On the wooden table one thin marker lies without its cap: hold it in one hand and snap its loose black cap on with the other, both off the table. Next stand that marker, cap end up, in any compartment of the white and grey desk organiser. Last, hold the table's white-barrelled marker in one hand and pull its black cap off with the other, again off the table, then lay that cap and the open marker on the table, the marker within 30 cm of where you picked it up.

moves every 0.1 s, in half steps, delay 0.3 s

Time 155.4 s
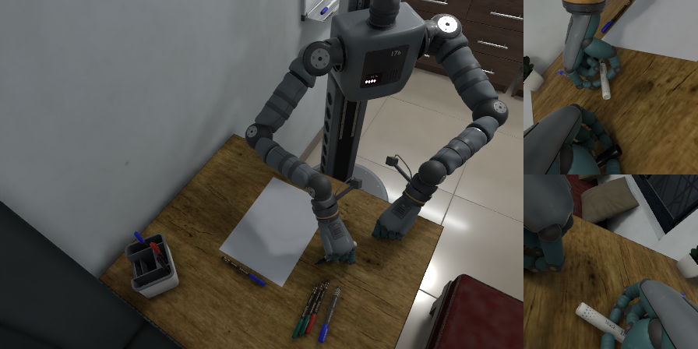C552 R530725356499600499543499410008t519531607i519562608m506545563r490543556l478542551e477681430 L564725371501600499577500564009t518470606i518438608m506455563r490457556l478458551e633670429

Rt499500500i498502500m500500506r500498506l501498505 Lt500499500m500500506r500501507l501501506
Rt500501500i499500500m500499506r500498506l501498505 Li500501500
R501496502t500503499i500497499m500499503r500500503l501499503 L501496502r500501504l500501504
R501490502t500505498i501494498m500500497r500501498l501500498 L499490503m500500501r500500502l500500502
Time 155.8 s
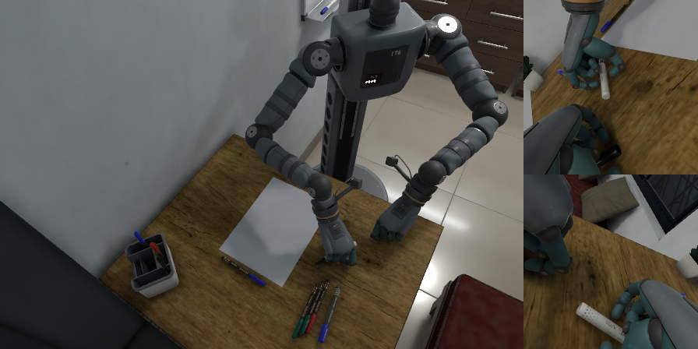C552 R530725356499600499543499410018t517523607i517569607m506544569r490541561l478541555e477681430 L564725371501600499577500564018t517477606i517430607m506457571r490459561l478460555e633670429

R502482503t500501500i500500501m500500501r500500501l500500501 L499484503l500500501
R502478503l500500501 L502478503
R499470503i499503501m500500503r500500502 L502470503
R501460502i500501500r500500501 L501460502
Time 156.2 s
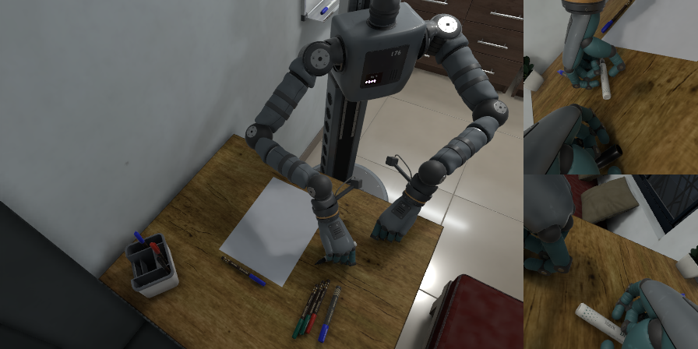C552 R530724356499600499543499410012t517527605i518565606m506543571r490541564l479539558e477681430 L564723371501600498577500564017t517476606i517431607m506457574r490460566l478461559e634669429

R501452502 L501454502
R501446502 L502446503
R501440502e499476484 L502440503
R501438502 L501438502
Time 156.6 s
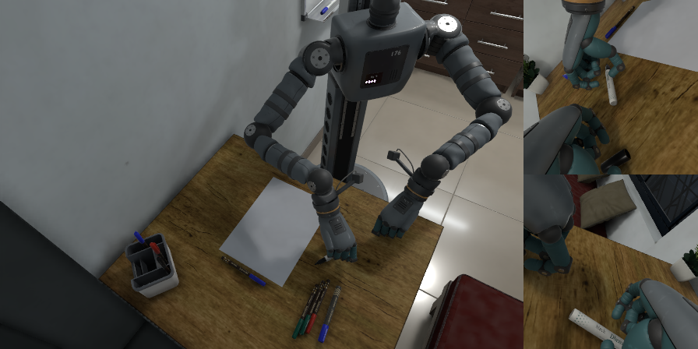C552 R530716356499600499543499410015t517525606i517568608m506543574r490540566l478539559e476678428 L564715371501600498577500564017t517476606i517431607m506457574r490459566l478461559e635666428

R499440503 L501440502
R501442504 L501442504
R502448503 L501448504
R501456502 L501458502e497474495
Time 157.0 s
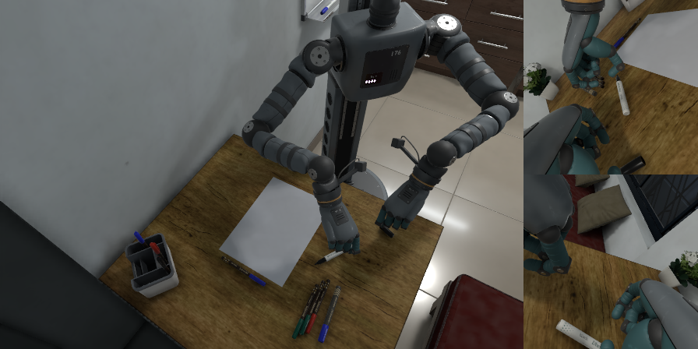C552 R530703356499600499543499410015t517525606i517568608m506543574r490540566l478539559e476673425 L564702371501600498577500564017t517476606i517431607m506457574r490459566l478461559e635659427

R501470502 L501472502
R501486502 L501486502
hold
hold
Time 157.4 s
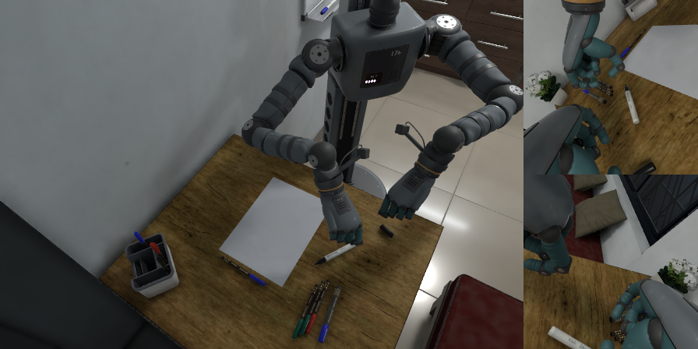C552 R530694356499600499543499410015t517525606i517568608m506543574r490540566l478539559e476670423 L564693371501600498577500564017t517476606i517431607m506457574r490459566l478461559e635654426

hold
hold
hold
hold
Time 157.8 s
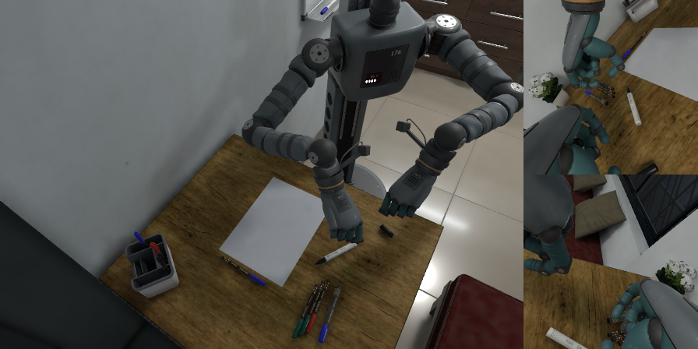C552 R530693356499600499543499410015t517525606i517568608m506543574r490540566l478539559e477670423 L564692371501600498577500564017t517476606i517431607m506457574r490459566l478461559e635654426

hold
hold
hold
hold
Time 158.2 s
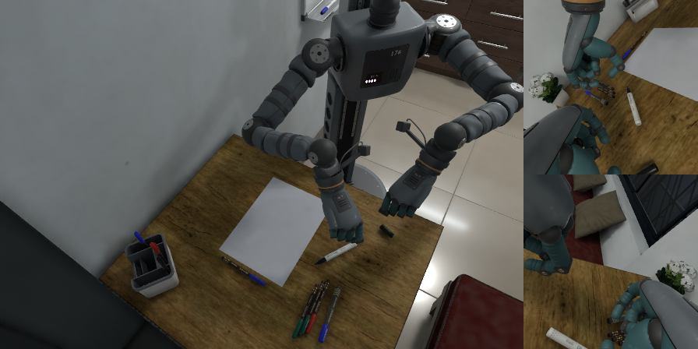C552 R530693356499600499543499410015t517525606i517568608m506543574r490540566l478539559e477670423 L564692371501600498577500564017t517476606i517431607m506457574r490459566l478461559e635654426

hold
hold
hold
hold
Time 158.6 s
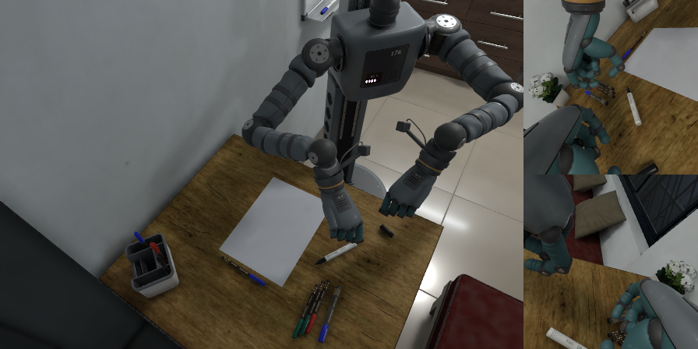C552 R530693356499600499543499410015t517525606i517568608m506543574r490540566l478539559e477670423 L564692371501600498577500564017t517476606i517431607m506457574r490459566l478461559e635654426

done
